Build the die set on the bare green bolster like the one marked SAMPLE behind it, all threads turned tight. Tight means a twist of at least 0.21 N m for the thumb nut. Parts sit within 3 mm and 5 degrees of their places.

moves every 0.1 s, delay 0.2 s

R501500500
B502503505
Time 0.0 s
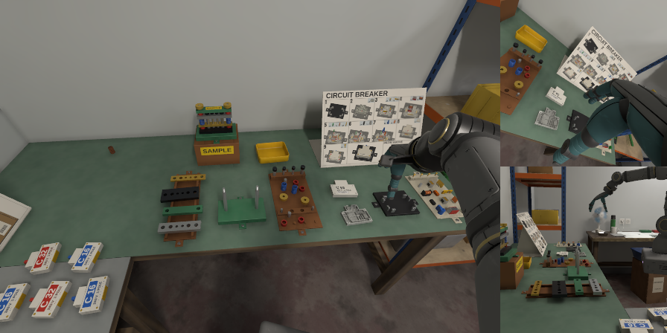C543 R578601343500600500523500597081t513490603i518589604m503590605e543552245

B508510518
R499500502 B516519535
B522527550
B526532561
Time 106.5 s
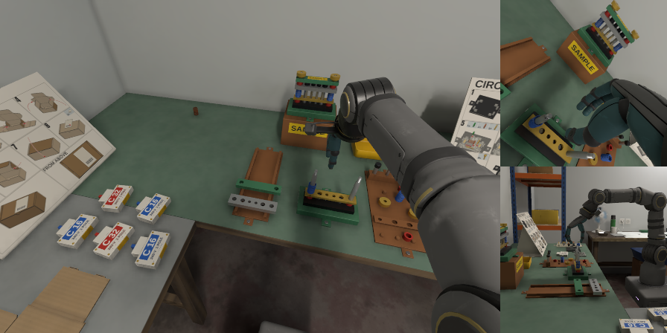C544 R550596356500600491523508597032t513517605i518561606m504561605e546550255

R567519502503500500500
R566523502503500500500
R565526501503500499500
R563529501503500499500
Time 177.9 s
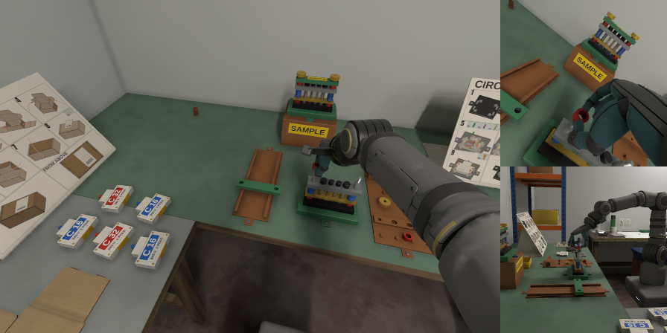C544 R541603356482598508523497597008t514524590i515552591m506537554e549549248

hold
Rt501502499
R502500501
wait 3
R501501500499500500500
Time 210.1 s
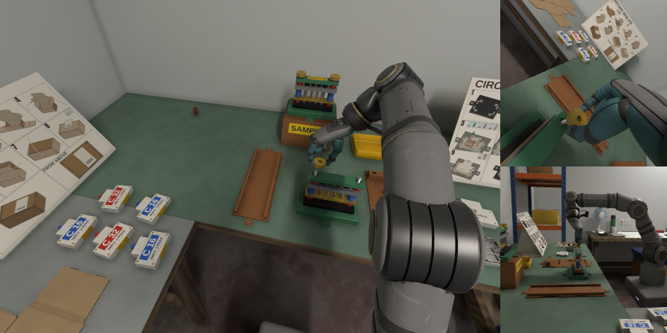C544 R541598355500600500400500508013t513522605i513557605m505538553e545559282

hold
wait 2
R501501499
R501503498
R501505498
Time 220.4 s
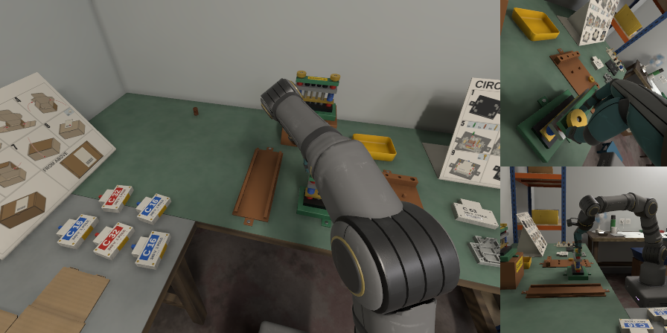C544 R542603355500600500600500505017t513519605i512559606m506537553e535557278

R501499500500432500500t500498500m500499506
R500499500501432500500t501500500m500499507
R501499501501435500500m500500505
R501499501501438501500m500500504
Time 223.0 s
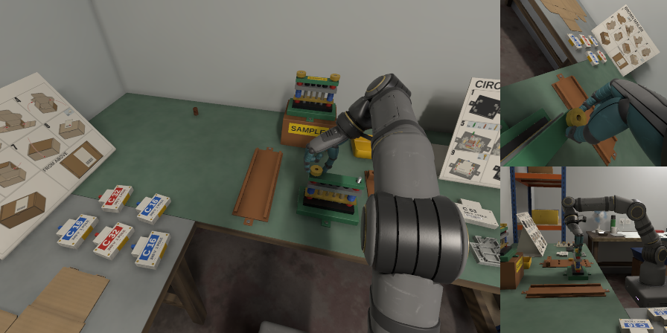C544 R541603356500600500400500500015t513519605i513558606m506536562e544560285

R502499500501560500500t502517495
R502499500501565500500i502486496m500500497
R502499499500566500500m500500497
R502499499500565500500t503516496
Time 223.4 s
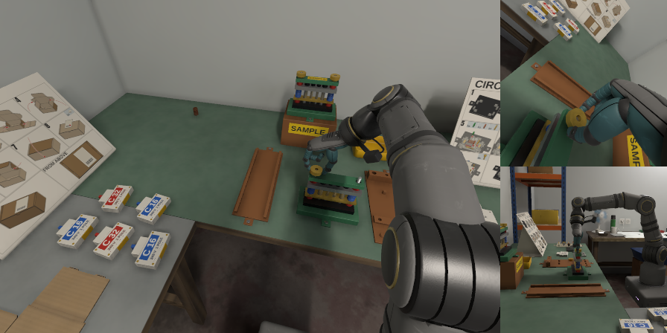C544 R541604356501600500414501551013t512521604i513556605m506536560e544554273

R501499499501563500500m500500497
R501499500501561500500
R500499500502560500500
R500499501502560499500t504514496i501484495m500500498
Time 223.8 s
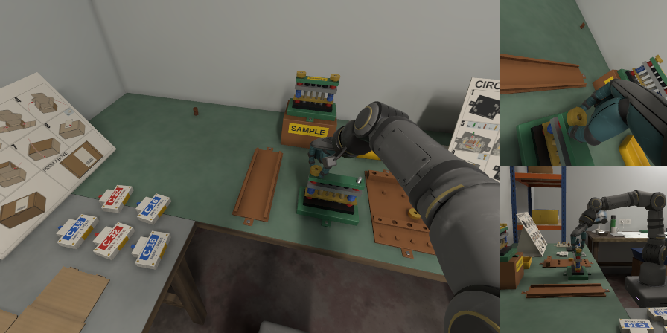C544 R542604355500600498473502596012t511522604i514557606m506536556e549550255

R500499501501562499500
R501499501501564499500
R501499501500567499500m500501499
R501499501500568498500
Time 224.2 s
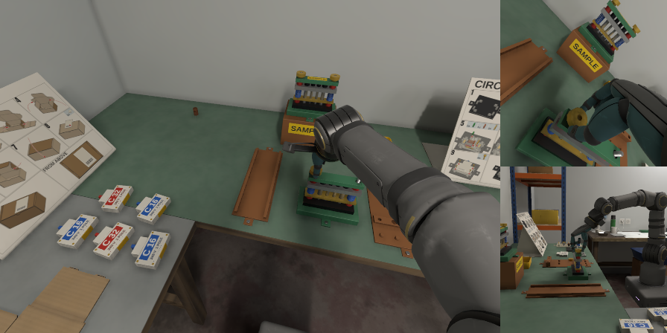C544 R541604355499600499542501591012t512522604i512557605m506536554e548549253

R501499501500569498500
R501499500500568499500e468521554
R500499500500568499500
R500499500499568499500
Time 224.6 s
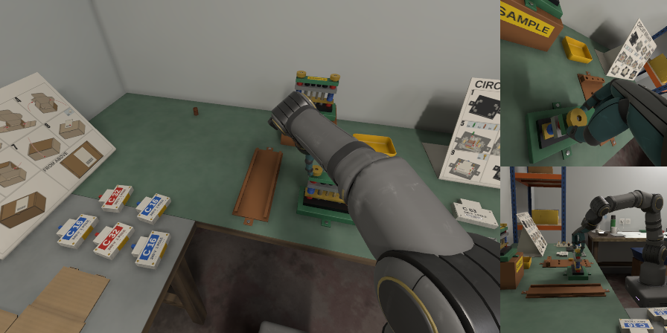C544 R542604355499600500594501534013t512521604i512556605m506537553e540552266

R500499500499560499500
R500499500499540499500
hold
hold
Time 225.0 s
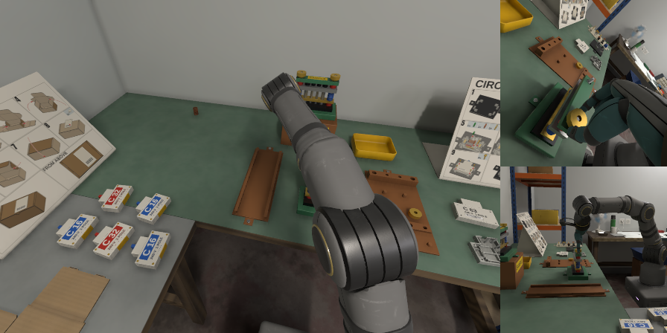C544 R541604355500600501592500462013t512521604i512556605m506537553e531562283

hold
hold
R501499500499497501500t502510498i501491498
R501499500499491501500t500502500i500498500
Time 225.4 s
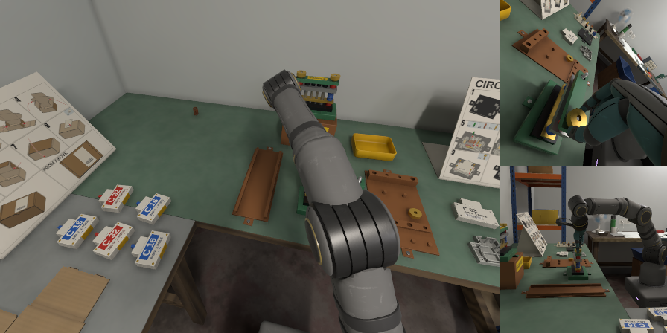C544 R541604355501600501588500453013t512521604i512556605m506537553e530565288

R501499500500473501500t500499500i500501500
R501499500500454500500t500499500i500501500
R501499500500440500500t500498500i500502500
R501499500500434500500t499498500i500502500
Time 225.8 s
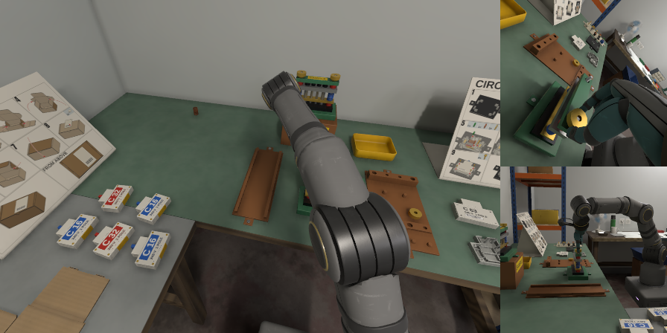C544 R541604355500600500595500469016t512519605i512558606m506537553e530563285

R501499500500432500500t499497500i500503500
R501500500500432500500t500498500m500500503
R501500500501432500500t501499500m500500505
R500500501501432500500i501501500
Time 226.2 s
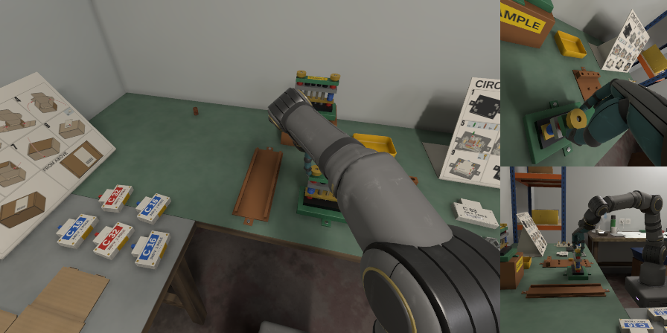C544 R541604355499600499590501544020t511517605i512561606m506537553e538553268

R501499501501435500500m500500505
R501499501501438500500m499500504
R502499502501440500500m499500504
R502499502500441501500
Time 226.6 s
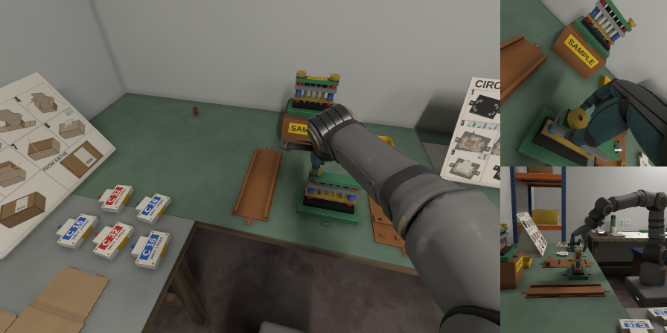C544 R541605355500600499532501595021t512516605i513562606m506537559e547550253

R502499502500440501500
R501498502501437501500
R499498502502433501500
R498498502502431501500
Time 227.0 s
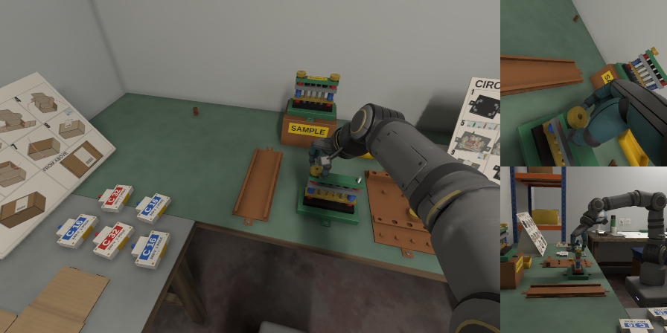C544 R541605355500600497464503593021t512516605i513563606m505537562e548550254

R498499502502430501500
R499499501501431502500
R500500500500441502500
R501501499500463501500
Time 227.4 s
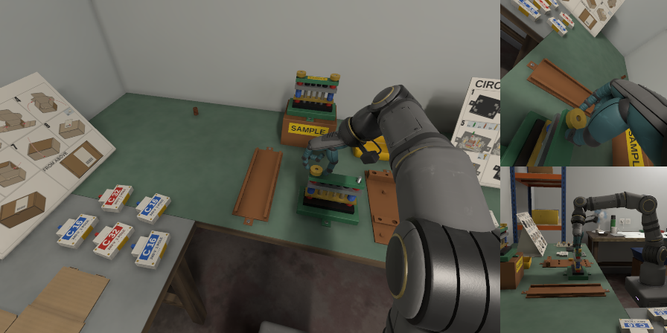C544 R541604355502600500408501539021t512516605i513563606m505537562e544554270

R501501499500483501500
hold
hold
hold
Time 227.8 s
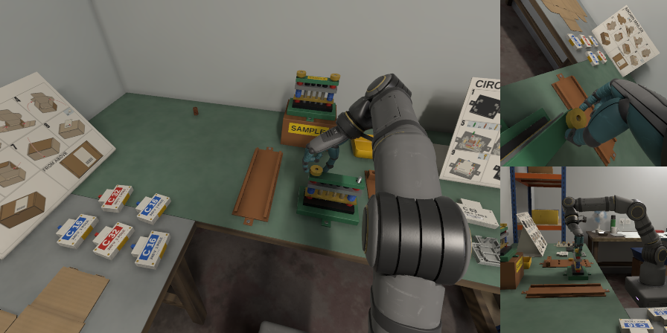C544 R540604355500600501400500497021t512516605i513563606m505537562e544560284

Rt500503500i499497500
R500499500499501500500t500505500i499494500
R501499500499505500500t500505500i500494500e496498498
R501500500500511500500t500505500i500493500
R501500500500529500500t500501499i500497499
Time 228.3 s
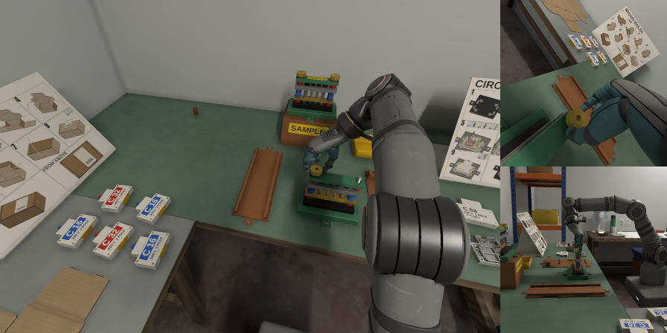C544 R540604355500600500400500498017t512519605i512559606m505537562e544561284

R501500500500547499500t501506499i501492498m500500499
R502500500500561500500t502512497i502487496m501500497
R502499499500566500500t503515497i502485496
R502500499500566500500t504515496i502485496m500500497
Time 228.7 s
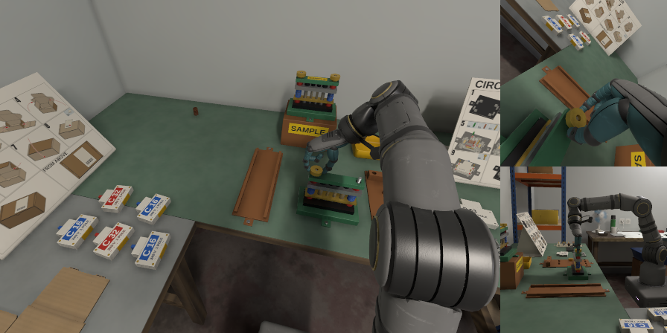C544 R541604356501600499406501535015t511520604i513557605m505537562e543556278

R501500499500565500500m500500497
R500500499501563500500
R500499499502561500500m500500497
R499499500502560500500
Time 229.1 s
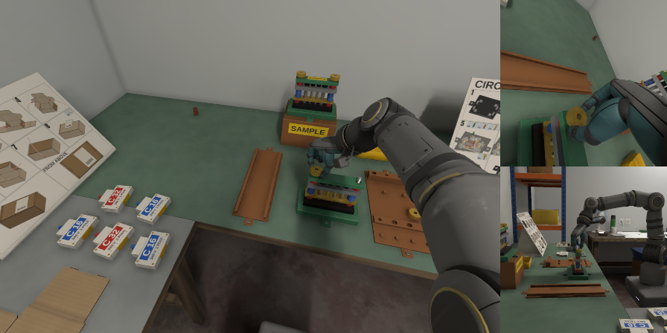C544 R542604355500600497457502590012t511523604i512557605m505537558e547550258

R499499500502560499500
R499499500501562499500t504512497m500500498
R499499501501565499500
R499499501501567499500
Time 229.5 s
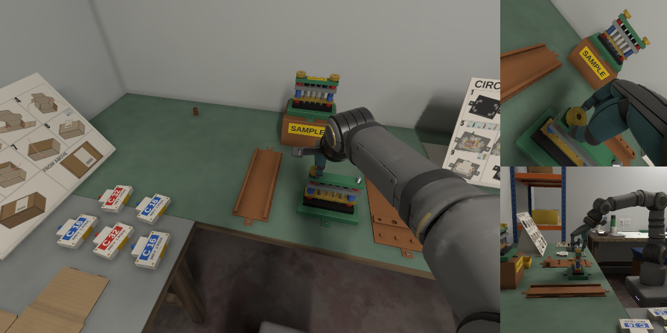C544 R542604355499600498526502597012t511522604i512557606m505537555e549549252

R499499501501568498500m500501498
R499499501501568498500
R499499501500568499500
R500499501500568499500e469528556
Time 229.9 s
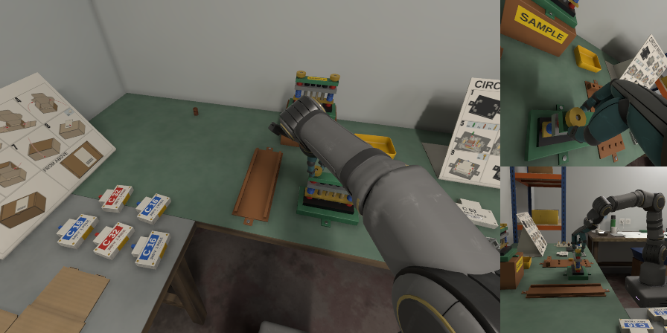C544 R542604355499600500586501550013t511521604i513556605m505538553e542551262

R500500501500568499500
R499500501500558499500
R500500501500537499500
Rt506515496i502486496
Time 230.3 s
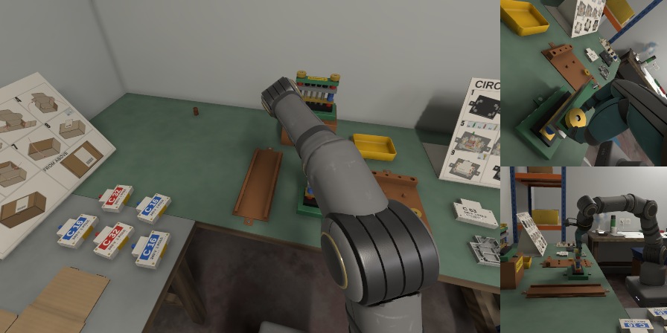C544 R542604355499600501597501474014t511521604i513556605m505538552e533559280

R501499501499506500500
hold
hold
R502499501500500500500
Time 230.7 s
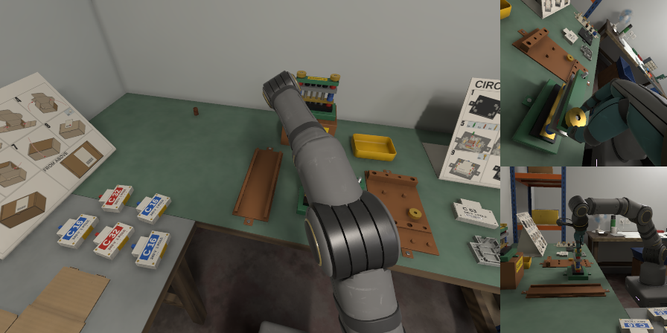C544 R541604355500600500588500453014t512521604i512556605m505538552e530564288

hold
hold
R501500500
hold
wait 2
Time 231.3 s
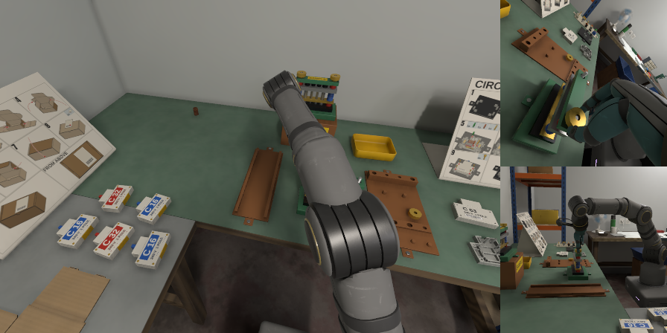C544 R541604355500600500588500452014t512521604i512556606m505538552e530564288

R501500500
hold
hold
hold
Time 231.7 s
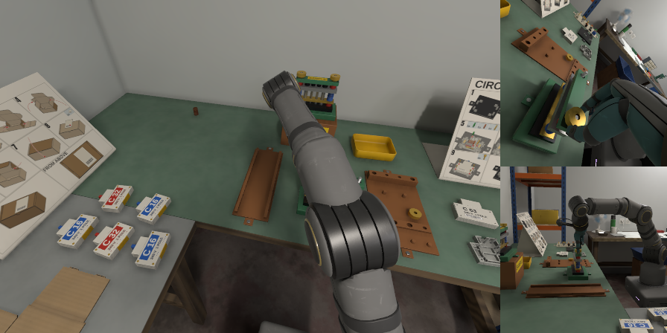C544 R541604354500600500588500452013t513521604i512556605m505538552e530564288

Rt501514496
R502499501500499500500t501507498i501493498
R502499502500496500500t501500500i500499500
R502499502500483500500t500499500i500501500
R502499502500463501500t500499500i500501500
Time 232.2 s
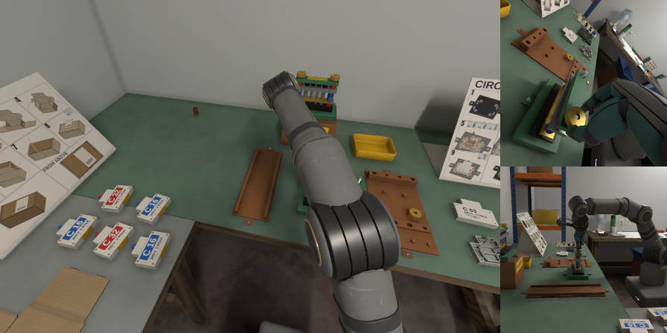C544 R541604354500600500588500453014t514521604i512556606m505538552e530564287

R502499502500445500500t500498500i500501500
R502499501500435500500t501498500i501502500
R501499500500432500500t500496500i500503500
R501500500500432500500t500497500
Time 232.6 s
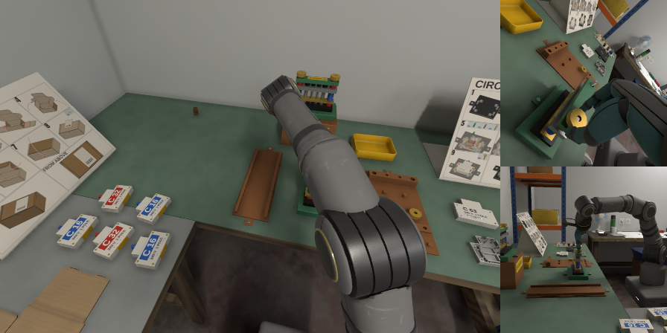C544 R542604355500600500599500486017t513519604i512558606m505538552e532559279

R500500500500432500500t500498500
R500500500501432500500t500501500i500502500m500499504
R500499500501434500500t499501500m500498506
R501499501501437501500m500499507
